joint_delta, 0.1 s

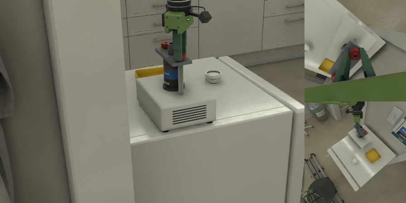R joints 2 46 76 0 58 51, 1004 -39 191, 0 0 -100, 81 59 0, 27. Torso joints 664. Base. Camera 1713 962 627, -47 -78 -42, -84 54 -4

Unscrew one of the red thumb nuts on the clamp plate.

R500499502500499296490 B500500500
